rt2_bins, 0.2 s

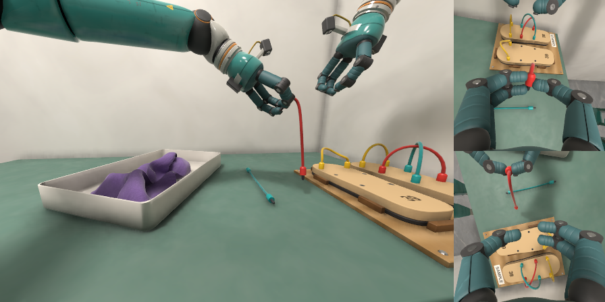R 572 -209 219, 1 37 -93, 100 0 0, 24, tips 0 -21 130, 12 20 131, -12 20 131. L 540 -103 182, -1 -78 -63, -98 -11 16, 5, tips 0 12 128, 12 -10 130, -12 -10 129. Base. Camera 194 5 160, 98 5 -20, 6 -100 0

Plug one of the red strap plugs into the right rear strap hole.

0 134 149 126 146 128 128 207 128 128 128 128 128 128 128 128 128 145 114 126 88 128 125 255 128 128 128 128 128 128 128 128 128 128 128 128
